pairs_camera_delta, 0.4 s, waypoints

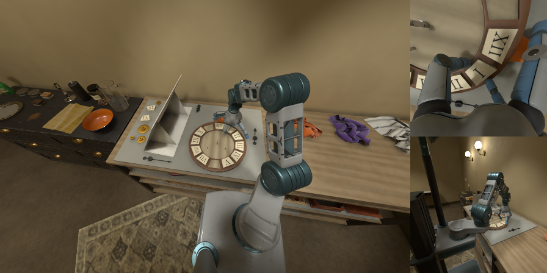R 158 -52 870, 2 56 83, 63 -65 42, 55, tips 0 -37 158, 122 0 140, 0 37 157, -122 0 140. Base. Head 10 55. Camera 1559, -2 -57 -82

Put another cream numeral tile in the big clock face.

position x=+1 y=-54 z=-146 rotation rx=+6.1 ry=-2.3 rz=+1.4 grip=+3 thumb thumb_x=+0 thumb_y=-2 thumb_z=+0 index index_x=+2 index_y=+0 index_z=-1 middle middle_x=+0 middle_y=+1 middle_z=+0 ring ring_x=-2 ring_y=+0 ring_z=-2 | base forward=+0 left=+0 turn_left=+0.0
